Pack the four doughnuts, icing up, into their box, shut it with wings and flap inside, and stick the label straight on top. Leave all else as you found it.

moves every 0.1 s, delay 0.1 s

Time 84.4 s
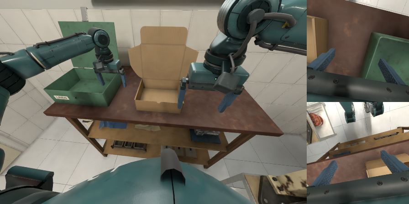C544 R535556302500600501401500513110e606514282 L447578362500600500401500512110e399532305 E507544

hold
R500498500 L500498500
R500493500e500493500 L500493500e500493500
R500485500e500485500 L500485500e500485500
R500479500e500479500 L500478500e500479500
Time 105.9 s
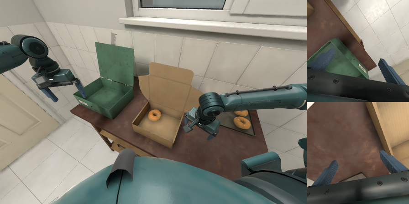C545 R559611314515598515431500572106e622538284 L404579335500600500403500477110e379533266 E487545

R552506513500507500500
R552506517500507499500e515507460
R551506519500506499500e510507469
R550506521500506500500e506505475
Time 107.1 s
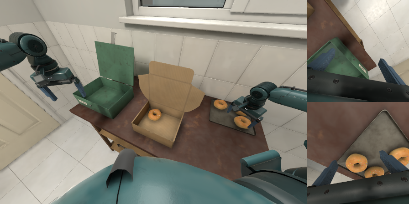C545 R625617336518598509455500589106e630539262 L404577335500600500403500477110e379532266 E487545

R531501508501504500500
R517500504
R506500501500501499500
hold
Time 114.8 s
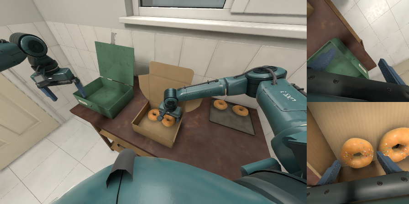C545 R524623345509598518410500544091e587542317 L404578335500600500403500477110e379533266 E487545

R505459480500502500500
R510473462500505499515
R515488452500507499500
R519497450500508500500
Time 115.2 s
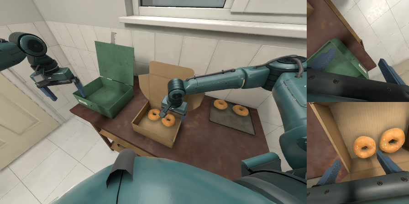C545 R528610331510598518413500549091e594536313 L404577335500600500403500477110e379532266 E487545

R527503453500509500500
R535505459500509500500e532502477
R545505473499508500500
R551504487499508500500
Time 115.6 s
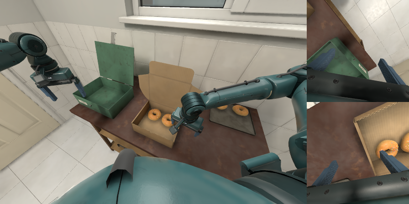C545 R542612314512598517420499560106e608538303 L404578335500600500403500477110e379532266 E487545

R555504498499507499500
R554504506500506499500
R553503513500506500500
R553503517500505500500
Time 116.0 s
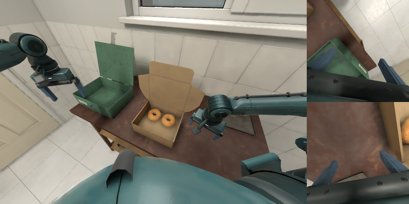C545 R563613315514598516425500567106e622538285 L404578335500600500403500477110e379533266 E487545

R552503520500505499500
R551503522500506499500
R549503527500506500500
R546503530500506500500
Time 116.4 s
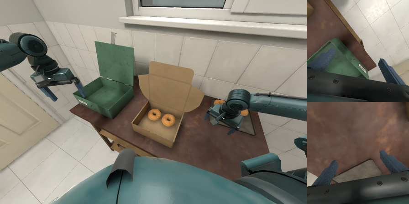C545 R585614324515598514431500572106e629539268 L404578335500600500403500477110e379533266 E487545

R543503535500507499500
R538502540500508499500
R531502545500509499500
R526502549501509500500
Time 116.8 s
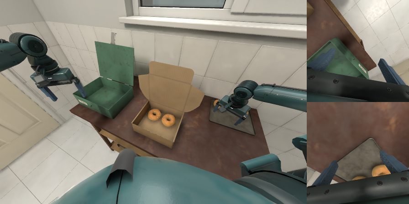C545 R604615342517598511441501581106e628539272 L404578335500600500403500477110e379532266 E487545

R522502551501509500500e484495539 Le501500500
R520503551500509499500
R521501552501509499500
R521503549500509500500
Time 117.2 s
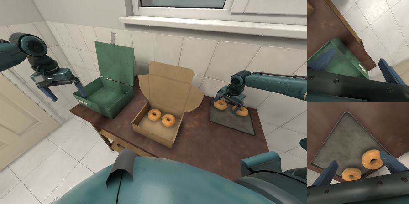C545 R614616364518598509452500588106e619538289 L404578335500600500403500477110e379533266 E487545

R520502541501507500500
R515502529501505499500
R508501515
hold
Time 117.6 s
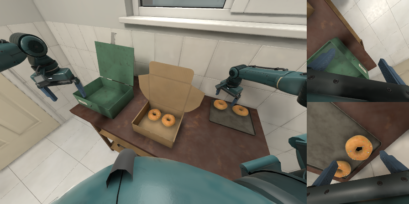C545 R620617377519598508459500591106e610540300 L404578335500600500403500477110e379533266 E487545

hold
hold
R501513500
R502526501
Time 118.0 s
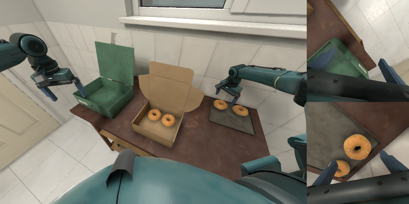C545 R620619377519598509459500591106e610541301 L404578335500600500403500477110e379533266 E487545

R502532501
R502531501500500500500
R501526500
R500519500e492508507
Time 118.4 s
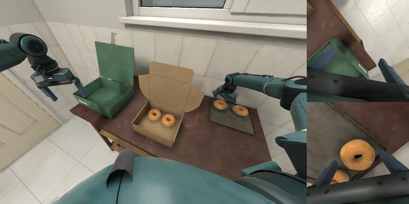C545 R621632377519598508459500591106e606548304 L404578335500600500403500477110e379533266 E487545

R500510500
hold
hold
R501499500500500500471
